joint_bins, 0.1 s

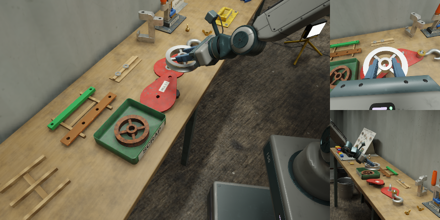R joints 102 17 69 136 18 -19 147, 471 -300 183, 72 -41 -56, -50 -87 0, 36. Torso joints 465. Camera 465 313 639, 7 -63 -77, -99 -12 1

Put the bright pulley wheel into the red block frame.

126 140 119 127 124 122 122 0 128
